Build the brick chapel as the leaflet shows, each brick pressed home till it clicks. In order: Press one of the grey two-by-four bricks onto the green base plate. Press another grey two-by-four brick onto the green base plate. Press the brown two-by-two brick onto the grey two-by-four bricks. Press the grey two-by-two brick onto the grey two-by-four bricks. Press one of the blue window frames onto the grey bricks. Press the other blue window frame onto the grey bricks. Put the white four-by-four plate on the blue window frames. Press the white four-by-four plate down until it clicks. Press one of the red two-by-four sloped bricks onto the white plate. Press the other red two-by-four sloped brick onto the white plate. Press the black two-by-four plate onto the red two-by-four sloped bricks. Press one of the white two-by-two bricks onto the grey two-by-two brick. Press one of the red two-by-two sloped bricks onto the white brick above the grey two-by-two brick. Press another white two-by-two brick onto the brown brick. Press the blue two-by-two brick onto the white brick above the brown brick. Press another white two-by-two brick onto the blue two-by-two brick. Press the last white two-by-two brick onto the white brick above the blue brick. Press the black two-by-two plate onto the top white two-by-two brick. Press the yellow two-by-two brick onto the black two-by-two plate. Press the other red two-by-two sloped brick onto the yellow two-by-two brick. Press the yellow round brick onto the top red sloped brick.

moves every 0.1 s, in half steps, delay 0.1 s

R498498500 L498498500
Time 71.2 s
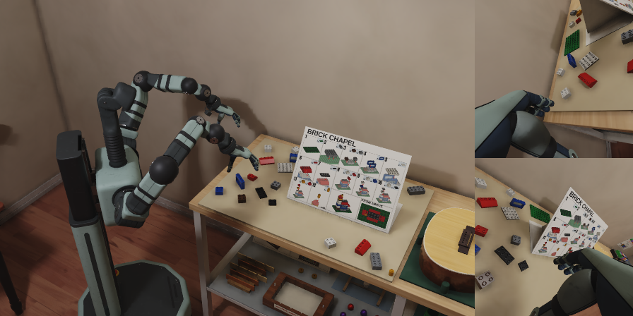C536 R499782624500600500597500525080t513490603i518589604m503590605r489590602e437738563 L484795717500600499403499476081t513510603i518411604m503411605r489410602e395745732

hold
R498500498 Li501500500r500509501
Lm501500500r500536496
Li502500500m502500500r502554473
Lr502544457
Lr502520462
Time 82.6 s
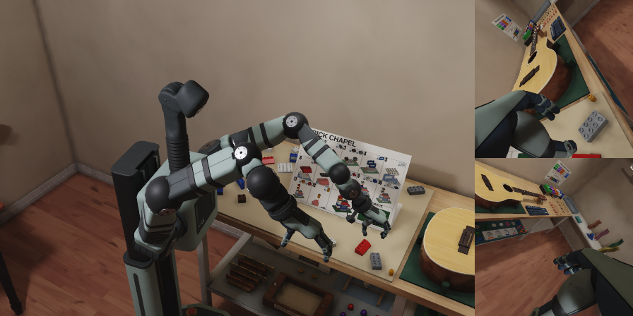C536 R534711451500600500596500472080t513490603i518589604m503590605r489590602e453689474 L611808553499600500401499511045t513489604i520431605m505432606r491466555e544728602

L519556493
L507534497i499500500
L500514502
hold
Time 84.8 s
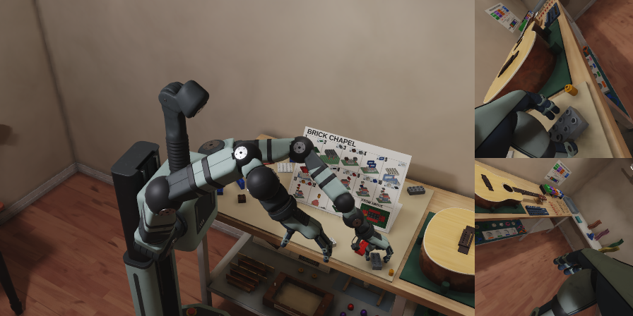C536 R534711451500600500596500472080t513490603i518589604m503590605r489590602e453689474 L614829550500600500400500508046t513490604i520431605m505431605r491466556e547742594

hold
L498500502502498500500t500496500i500503500m500504500
Lt500495500i500505500m500505500
Lt500495500m500505500
Lt500496500i500505500m500505500
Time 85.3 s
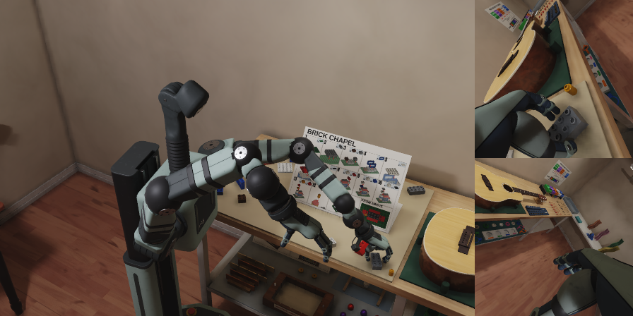C536 R534711451500600500596500472080t513490603i518589604m503590605r489590602e453689474 L614829550500600501400500507039t513487604i520435605m505435605r491466556e547742593

Lt500496500i500505500m500505500
L498494502i500505500m500505500
L498480502t500496500i500505500m500505500
L497462504t500499500i500505500m500505500
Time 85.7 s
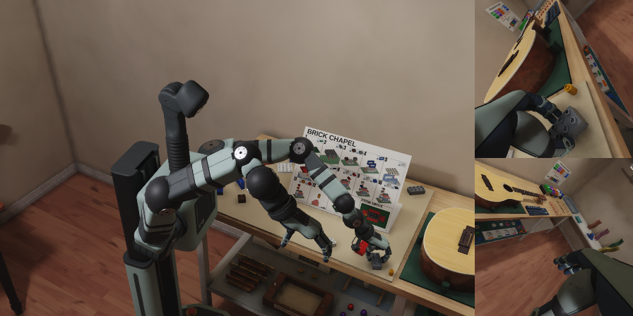C536 R534711451500600500596500472080t513490603i518589604m503590605r489590602e453689474 L614828550500600501400500507030t513483604i520440605m505441605r491466556e547741594

L498440514t499500500i500501500m500501500
L498424528t501486497i500505498m500506497r500500499e493458535
L499414546500498500500t502472491i499511496m500511495r500500497
L499410561t504464485i498516494m499516492
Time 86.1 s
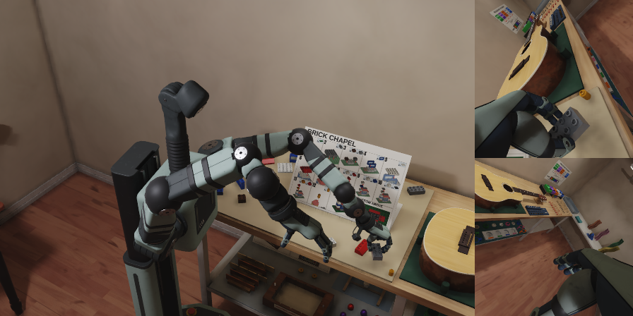C536 R534711451500600500596500472080t513490603i518589604m503590605r489590602e453689474 L614814555500600500400500507027t513482604i520443605m505443605r491466555e545731602

L500410565500498502500t503471487i498515495m499515494
L500410567500496502500t502486494i499510497r500500498
L499414563500496500500t498517508i501494503m501492506r500500502
L498446538t498514508i501497503m501494506
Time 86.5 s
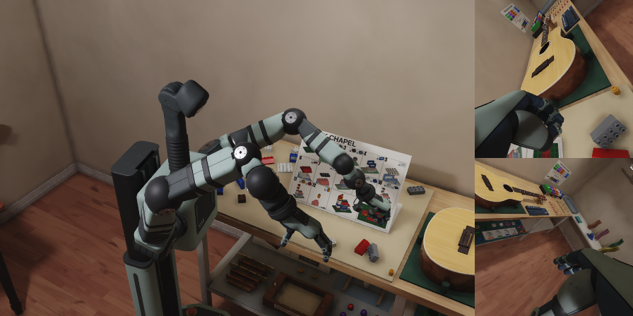C536 R534711451500600500596500472080t513490603i518589604m503590605r489590602e453689474 L614794569500600500400500504000t514457597i519452603m504458599r491466552e540720614

L498482514t498510507i501499502m501497505
Lt499501502i500503500m500502501
Lt500496500i500505500m500505500r500500501
Lt500494500i500505500m500505500
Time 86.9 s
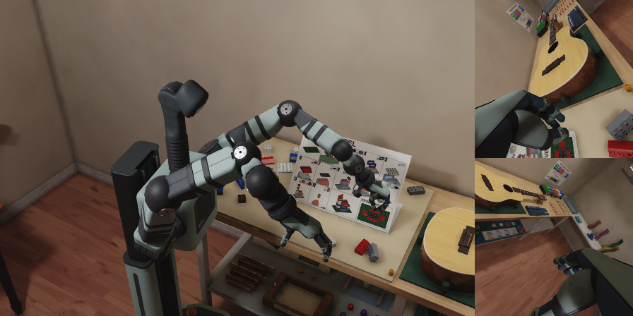C536 R534711451500600500596500472080t513490603i518589604m503590605r489590602e453689474 L614790572500600500400500504003t512468605i520451605m505454605r491466555e539719615

Li500504500m500504500
L496500499t500504500i500498500m500495500
L497512493t500509500i500493500m500491500
L498524488500502500500t500512500i500490500m500488500
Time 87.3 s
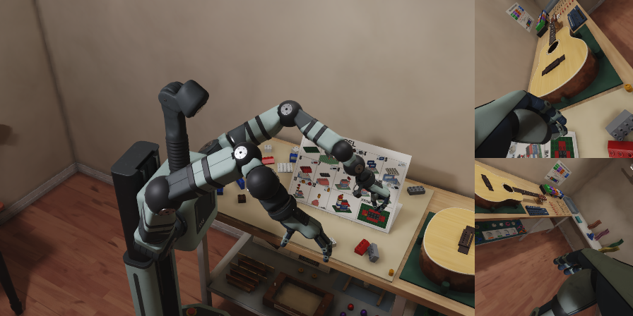C536 R534710451500600500596500472080t513490603i518589604m503590605r489590602e453689474 L614791572500600500400500504000t513466605i520453605m505454605r491466556e539720614

L499536482t500513500i500489500m500488500
L497544477500502500500t500512500i500489500m500489500
L498546475t500512500i500488500m500489500
L497544477500502500500t500510500i500490500m500490500
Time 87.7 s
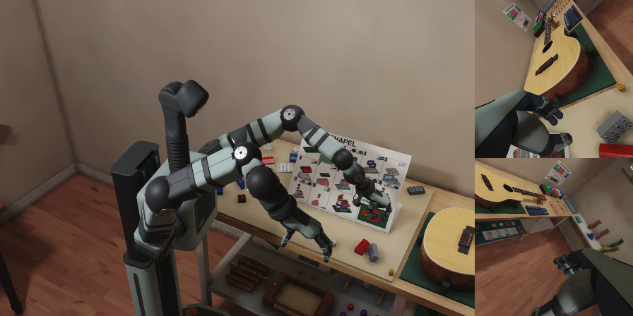C536 R534711451500600500596500472080t513490603i518589604m503590605r489590602e453689474 L614799567500600500400500506029t512481605i520440605m505440606r491466556e542724610

L497544477498504500500
L497546477i500497500
L498546475500502498500
L497544477500502498500
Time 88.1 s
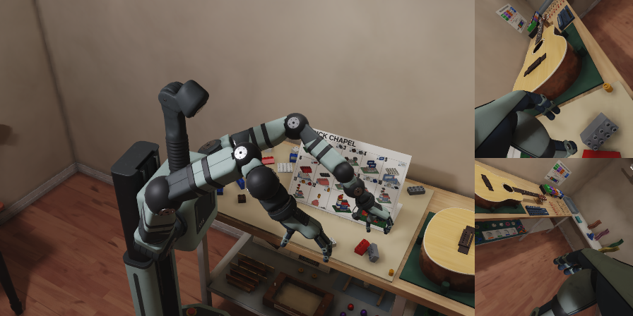C536 R534710451500600500596500472080t513490603i518589604m503590605r489590602e453689474 L614810562500600500400500507045t512489605i520432605m505431606r491466556e545730605

L498538484
L499532492500502500500
L499526496
L498522498
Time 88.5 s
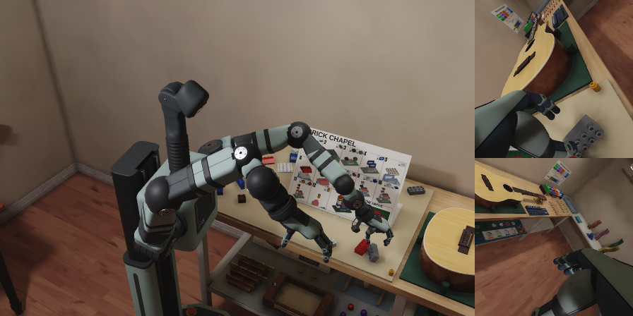C536 R534711451500600500596500472080t513490603i518589604m503590605r489590602e453689474 L614818558500600500400500509045t512489605i520432605m505431605r491466556e546734602

L500522500
L500518500
L500514500
L502508500
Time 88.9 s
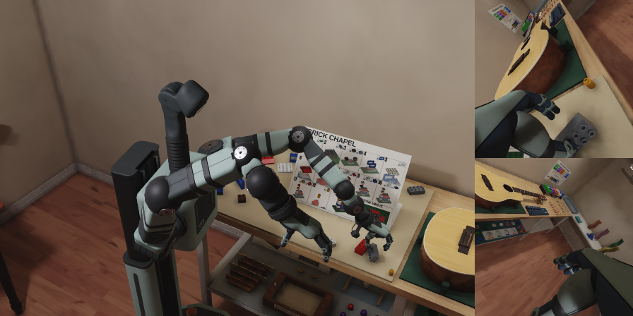C536 R534711451500600500596500472080t513490603i518589604m503590605r489590602e453689474 L615823558500600500400500509045t512489605i520432605m505431605r491466556e547737601

L506502501
L510500500
L514500500
L516498500
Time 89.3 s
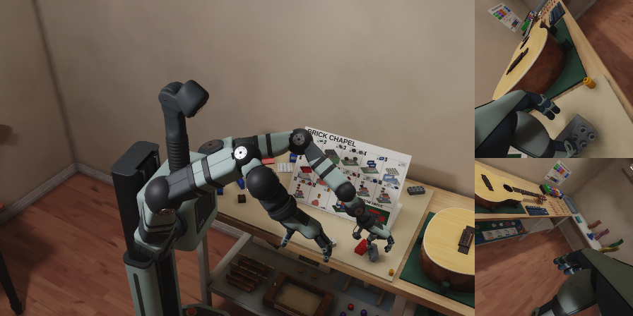C536 R534711451500600500596500472080t513490603i518589604m503590605r489590602e453689474 L617824558500600500400500509045t512489605i520432605m505431605r491466556e547739600

L516496498
L514496498
L508494501
L500486502
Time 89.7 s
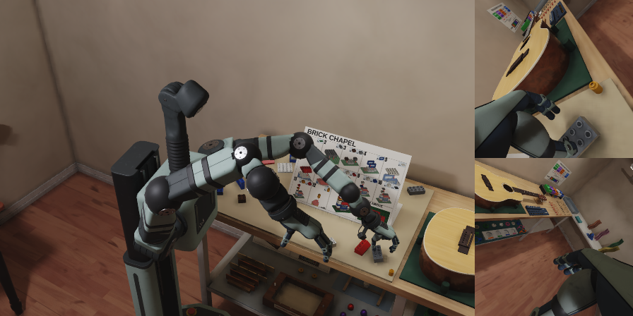C536 R534711451500600500596500472080t513490603i518589604m503590605r489590602e453689474 L620824558500600500400500509045t512489605i520432605m505431605r491466556e547740598

L491476507
L484472510
L482470509
L482474509
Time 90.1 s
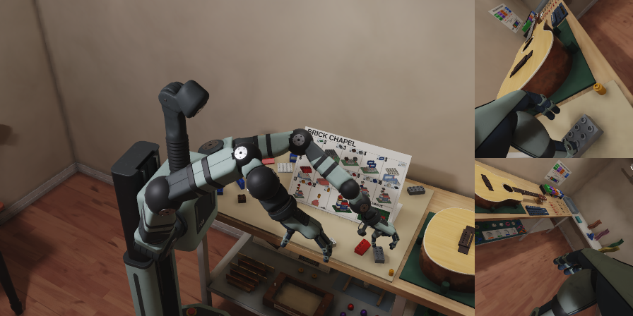C536 R534711451500600500596500472080t513490603i518589604m503590605r489590602e453689474 L619819559500600500400500509045t512489605i520432605m505431605r491466556e547735601

L489484506
hold
hold
hold
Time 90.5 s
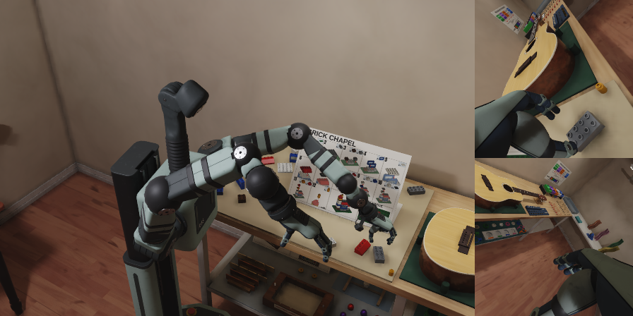C536 R534711451500600500596500472080t513490603i518589604m503590605r489590602e453689474 L617816560500600500400500509045t512489605i520432605m505431605r491466556e546734602

L498508498
L499520494
L501532494e508532489
L501538492
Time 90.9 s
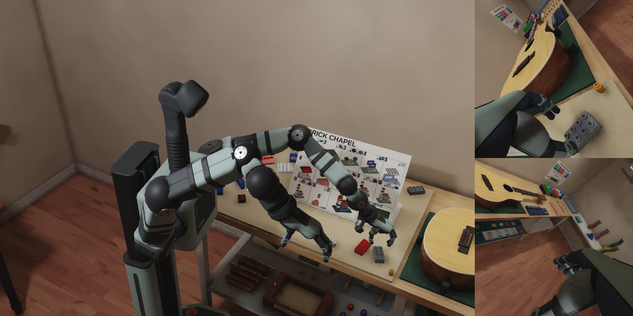C536 R534711451500600500596500472080t513490603i518589604m503590605r489590602e453689474 L617818559500600500400500509045t512489605i520432605m505431605r491466556e546735601

L501536496
L498530498
L498522500
L498516502
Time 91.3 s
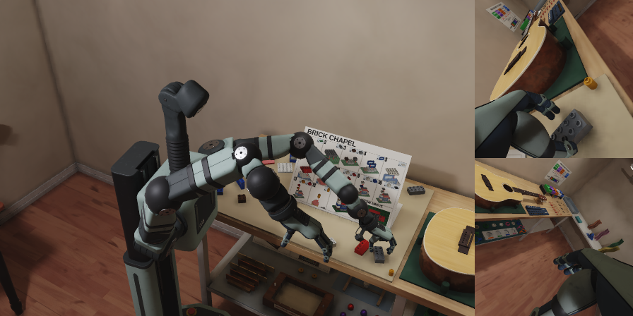C536 R534711451500600500596500472080t513490603i518589604m503590605r489590602e453689474 L618827558500600500400500509045t512489605i520432605m505431605r491466556e548742599

hold
hold
hold
Lt500496500i500504500m500504500
L496498501t500494500i500505500m500505500
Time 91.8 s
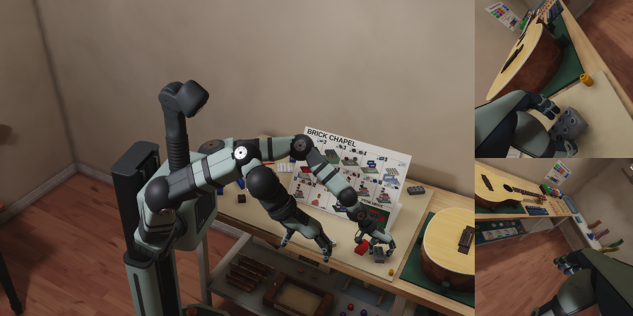C536 R534711451500600500596500472080t513490603i518589604m503590605r489590602e453689474 L618829558500600500400500509045t512489605i520432605m505431605r491466556e548743599

Li500505500m500505500
Lt500495500i500505500m500506500
Lt500495500i500505500m500505500
L498496502t500495500i500505500m500506500
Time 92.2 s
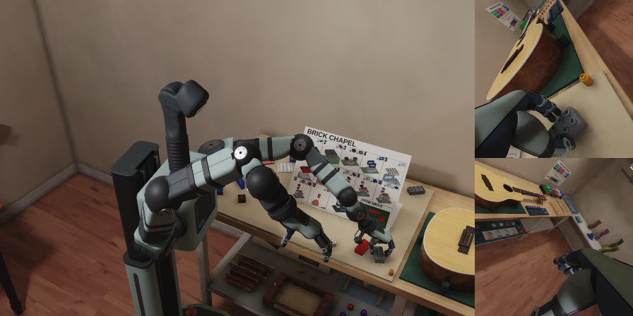C536 R534711451500600500596500472080t513490603i518589604m503590605r489590602e453689474 L618829558500600500400500509032t513483605i520438605m505438606r491466556e548742599

L498482502t500497500i500505500m500506500
L498464502t501492498i500503499m500504498
L498442512t502478493i499509498m499509496r500500498
L498426526500498500500t504465485i498514495m499514493
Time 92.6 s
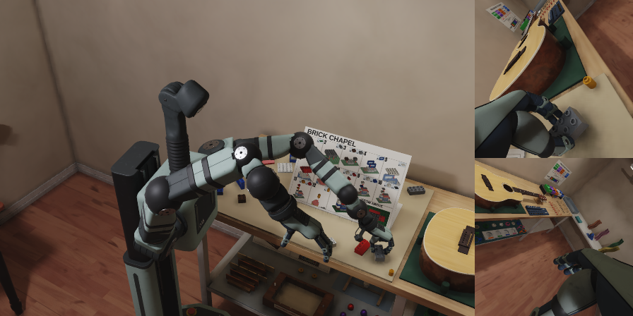C536 R534711451500600500596500472080t513490603i518589604m503590605r489590602e453689474 L618824558500600500400500509028t513482605i520441605m505441605r491466556e547738601

L496416542t504464484i498517494m499516493r500500497
L496412554500498500500t503474487i498515495m500514494
L497412560500496500500t501490495m500507498r500500498
L497414558t498518509i501493503m501491506r500500503
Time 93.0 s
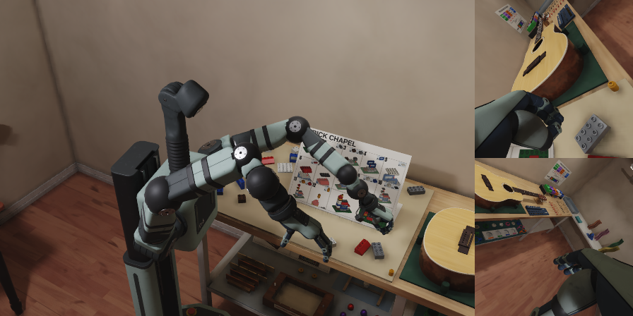C536 R534711451500600500596500472080t513490603i518589604m503590605r489590602e453689474 L618805568500600500400500507000t515455596i519451603m505456599r491466553e543725611

L497446536500498502500t498515508i501496503m501494506e488482528
Lt498510507i501499502m500498505
Lt499500502i500504500m500503501
Lt500496501i500506500m500505500
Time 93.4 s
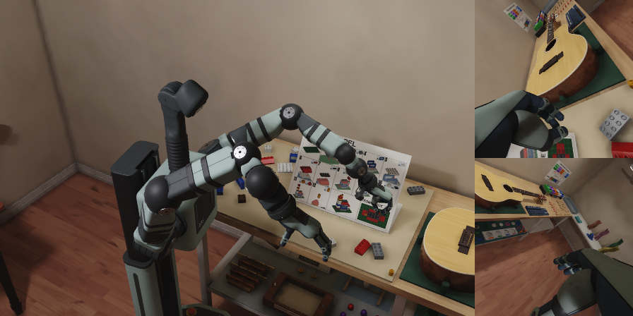C536 R534710451500600500596500472080t513490603i518589604m503590605r489590602e453689474 L617796574500600499400500506006t513468604i520448606m505452606r491466556e541723615

Lt500495500i500505500m500506500
Li500505500
L496502499t500504500i500501500m500497500
L498518490t500508499i500495499m500492499
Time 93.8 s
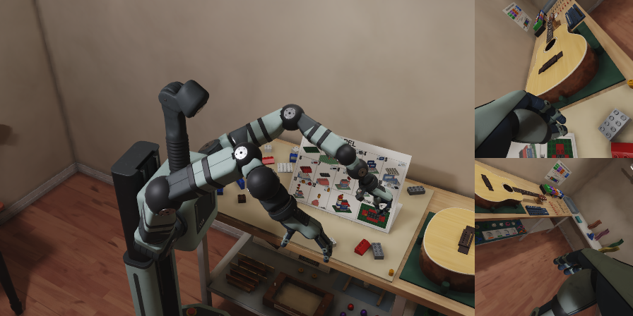C536 R534711451500600500596500472080t513490603i518589604m503590605r489590602e453689474 L618796574500600500400500506000t513465605i520454606m505457606r491466556e541723615

L499536480500498500500t500511499i500491499m500489499
L499552469500496500500t500512500i500489500m500489500
L499560465500496498500t500512500i500489501m500489500
L497564467t500512500i500489500m500489500
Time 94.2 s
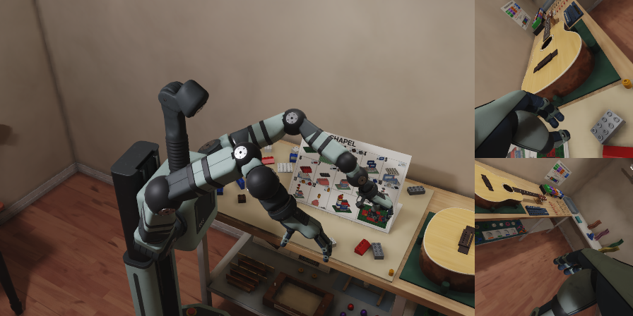C536 R534711451500600500596500472080t513490603i518589604m503590605r489590602e453689474 L618805569499600500400499504019t513476604i520445605m505445605r491466556e544728609

L497556477500498498500t500512500i500489500m500489500
L498540488i500492500m500492500
L498520498
L496508499
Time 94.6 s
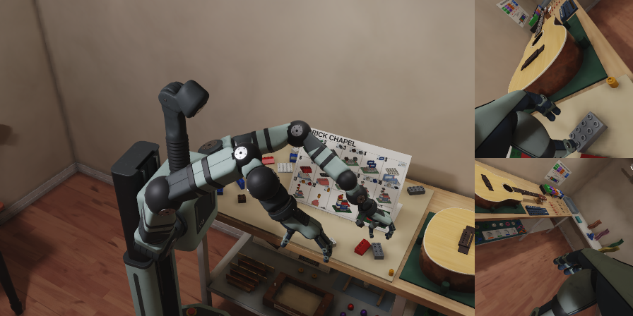C536 R534711451500600500596500472080t513490603i518589604m503590605r489590602e453689474 L618816564500600500400500503042t513488605i520433605m505433605r491466556e546733605

hold
hold
L500508498
L501520496
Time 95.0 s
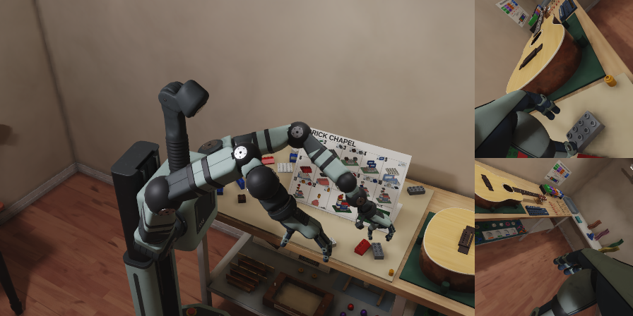C536 R534710451500600500596500472080t513490603i518589604m503590605r489590602e453689474 L618817564500600500400500503046t513490605i520432605m505431605r491466556e546735604

L499532494
L499538494
L499536496
L498528498
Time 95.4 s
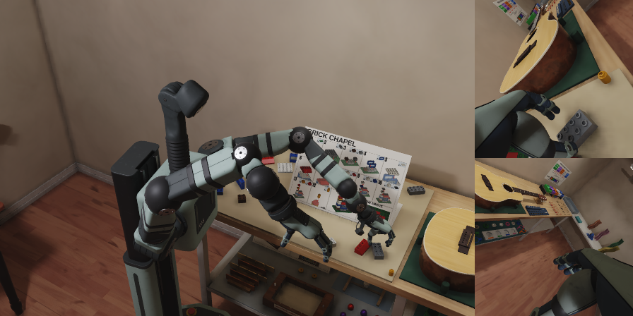C536 R534711451500600500596500472080t513490603i518589604m503590605r489590602e453689474 L618825563500600500400500503046t513490605i520432605m505431605r491466556e548740602

L498520502
L498516502
hold
hold
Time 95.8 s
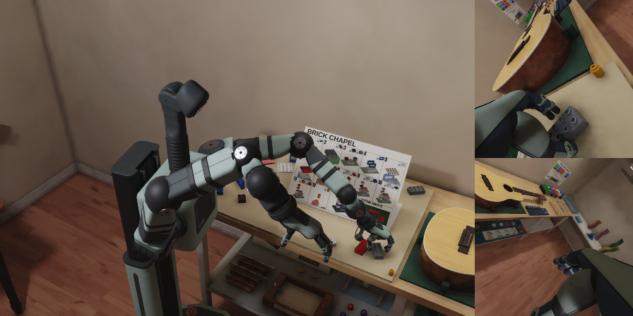C536 R534711451500600500596500472080t513490603i518589604m503590605r489590602e453689474 L618829563500600500400500503046t513490605i520432605m505431605r491466556e548742601

hold
Lt500495500i500503500m500503500
L496498501500500502500t500494500i500505500m500505500
Lt500494500i500505500m500505500
Lt500495500i500505500m500505500
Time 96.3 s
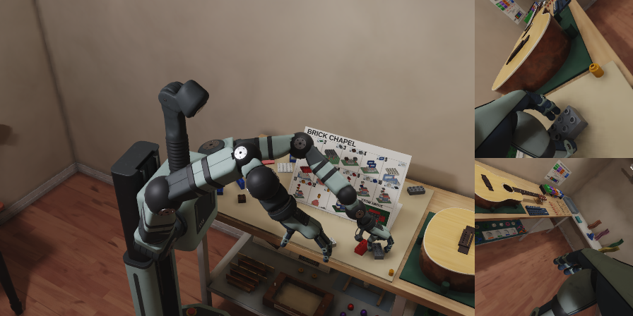C536 R534711451500600500596500472080t513490603i518589604m503590605r489590602e453689474 L618829563499600500400499503038t513486605i520435605m505435605r491466556e548742601

Lt500496500i500505500m500505500
Lt500496500i500505500m500505500
Lt500496500i500505500m500505500
Lt500499500i500501500m500501500
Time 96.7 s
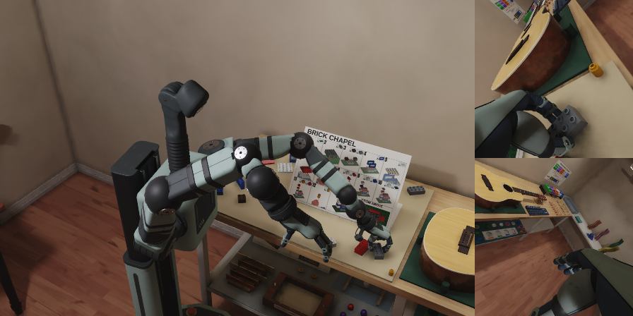C536 R534711451500600500596500472080t513490603i518589604m503590605r489590602e453689474 L618829563499600500400499503029t513482605i520441606m505441605r491466556e548742601

Lt501486496i499506498m500506498r500500499
Lt503472490i498513496m499512495r500500497
Lt504464485i498518494m499516493
Lt504466485m499516493
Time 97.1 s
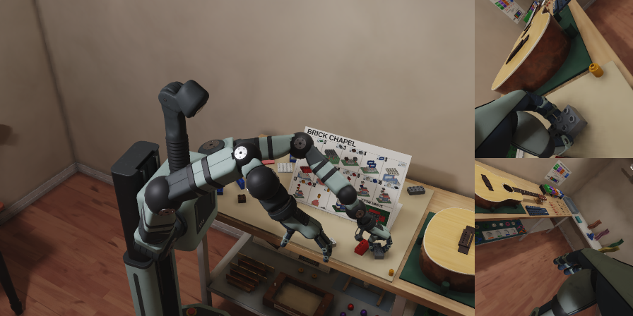C536 R534711451500600500596500472080t513490603i518589604m503590605r489590602e453689474 L618829563499600500400499503026t513479604i519441605m505441605r491466553e548742601

L498496502i498519494m500517493r500500498
L498484502r500500498
L498466502r500500498
L497444510
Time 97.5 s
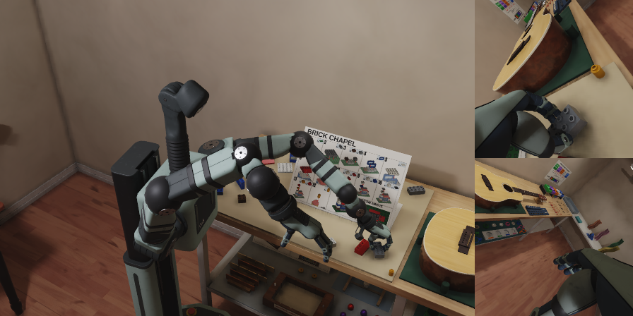C536 R534711451500600500596500472080t513490603i518589604m503590605r489590602e453689474 L618826563499600500400499503025t513479604i519441605m506441605r491466551e548740602

L497426522500498500500r500500498e492464529
L496416538e488458539
L496412552500498500500
L498410556r500499498
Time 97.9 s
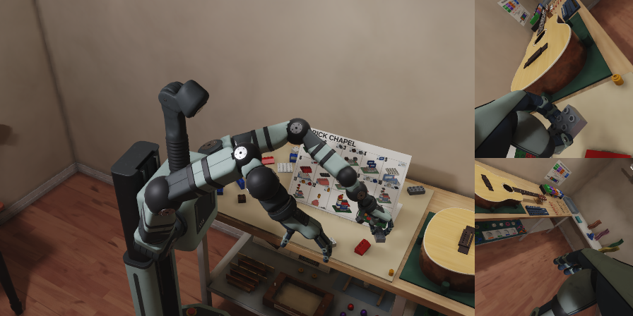C536 R534711451500600500596500472080t513490603i518589604m503590605r489590602e453689474 L618808570500600500400500502025t513479604i519441605m506441605r491466549e544729611

L497410558500498500500
L496414556
R498500500 L496412556500498500500
L496412556m498518493r500499499
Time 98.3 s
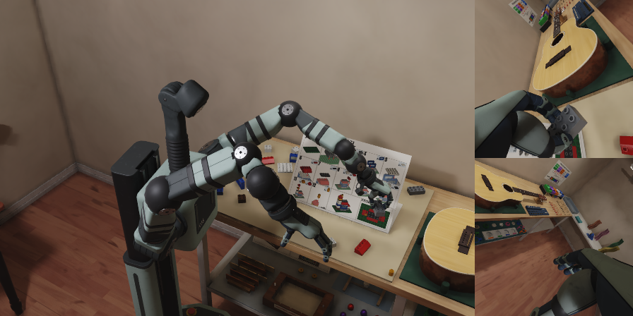C536 R534711451500600500596500472080t513490603i518589604m503590605r489590602e453689474 L617789583500600499400500500025t513479604i519441605m506441605r491465548e538719621

L496412554500498500500
L498410554
L496412556502498500500
L496412556
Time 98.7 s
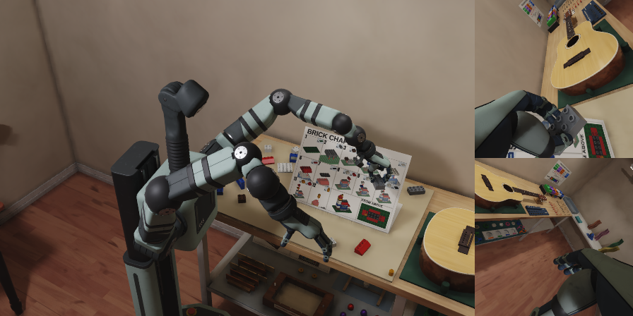C536 R534711451500600500596500472080t513490603i518589604m503590605r489590602e453689474 L617770595500600500400500499025t513479604i519441605m504442605r491464547e531712626

L496412556500498500500t502466486
L497418562
L496424570502498500500
L496438582502496500500
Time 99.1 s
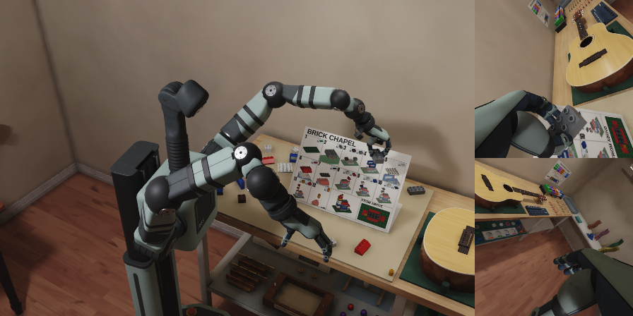C536 R534711451500600500596500472080t513490603i518589604m503590605r489590602e453689474 L617752609500600500400500498025t513480604i519441605m504442605r491464547e526707628

L495456590
L495476598500498500500
L495490602e505516521
L495496602500498500500e509520518
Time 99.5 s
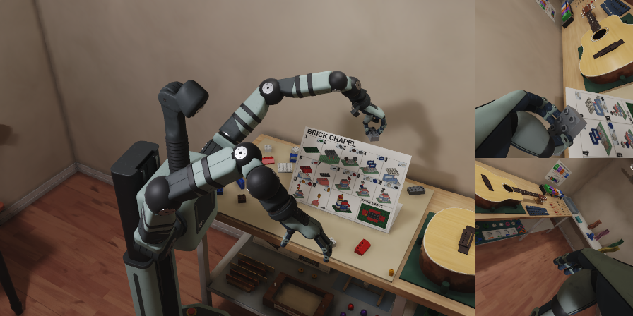C536 R534711451500600500596500472080t513490603i518589604m503590605r489590602e453689474 L616745630500600500400500497025t512480604i519442605m504442605r491464547e524708632

L495500598
L496498578502498500500
L496498556
L494496525
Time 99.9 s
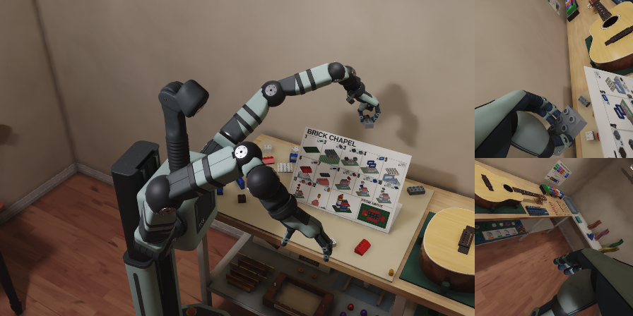C536 R535710451500600500596500472080t513490603i518589604m503590605r489590602e453689474 L616745648500600500400500495025t512480604i519442605m504442605r491464547e526711634

L495498507
Lt502466485m501517493
hold
L496498497
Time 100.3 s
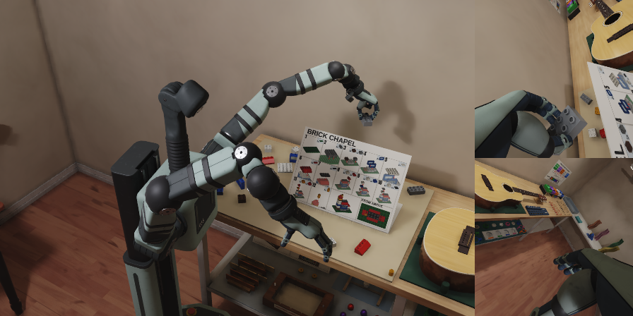C536 R534711451500600500596500472080t513490603i518589604m503590605r489590602e453689474 L616745650500600500400500495025t511480604i519442605m506442605r491464547e526711634

hold
L497498495
L495498495
Lt506466485m498518492
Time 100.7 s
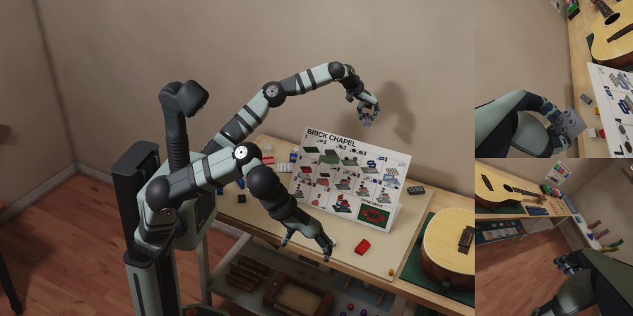C536 R535711451500600500596500472080t513490603i518589604m503590605r489590602e453689474 L616746649500600500400500495025t509480604i519443605m506441605r491464547e526711634

L496498497
hold
Lt507466485
B498500499
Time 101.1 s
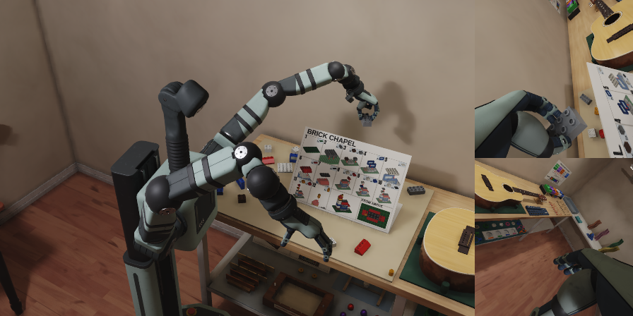C536 R535711451500600500596500472080t513490603i518589604m503590605r489590602e453689474 L616746649500600500400500495025t510480604i519442605m505441605r491464547e526711634

B492500497
B483501494
B473501491
B464501488
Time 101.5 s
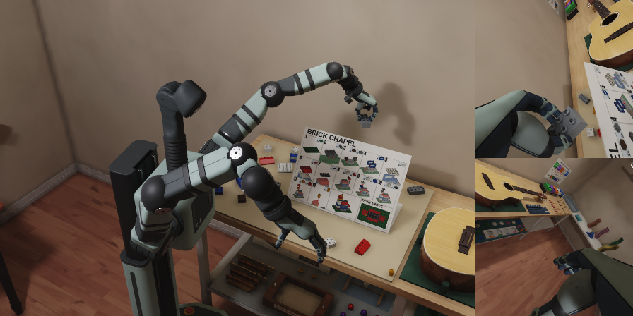C536 R527711452499600500595501470080t513490603i518589604m503590605r489590602e445689476 L612746648500600500400500497025t511480604i519442605m505442605r491464547e521711636

B457502486
B450502483
B445502481
B440503479
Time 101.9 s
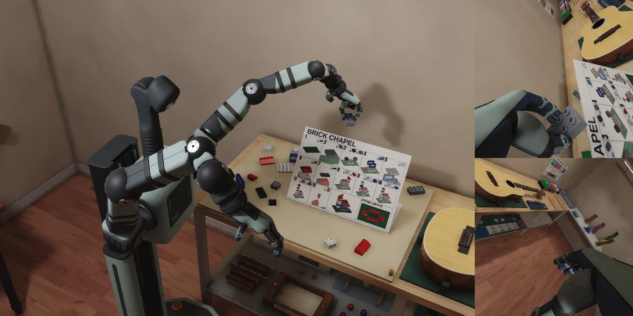C536 R501711457500600500594500465080t513490603i518589604m503590605r489590602e421689485 L595746649500600500400500502025t511480604i519442605m505442605r491464547e505711640

B436504478
B433504477
B431503477
B433503477
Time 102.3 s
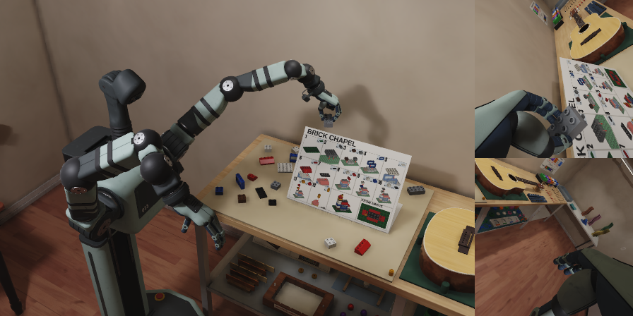C536 R467710465500600500591500459080t513490603i518589604m503590605r489590602e389689499 L574745650500600500400500509025t511480604i519442605m505442605r491464547e484711648

B434503477
B437503478
B441503480
B445503481
